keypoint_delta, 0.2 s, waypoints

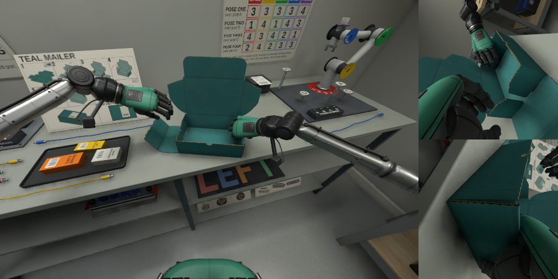R 125 392 422, 8 72 69, -100 2 10, 4, tips 13 38 123, 22 57 125, 4 57 124, -13 57 122, -26 57 109. L -171 301 412, 24 85 47, -97 19 14, 28, tips 15 -28 123, 20 -70 125, 4 -72 125, -13 -72 122, -28 -73 109. Base. Head 0 36. Camera 415, 0 71 70, 100 0 0

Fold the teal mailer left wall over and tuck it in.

R502504500494498503503498502t503526488i498486494m500494497r500495498l499500500 L445504522550515449550491444t500504501i500499500m500502500r500501500l500501500 B500500500 E501500
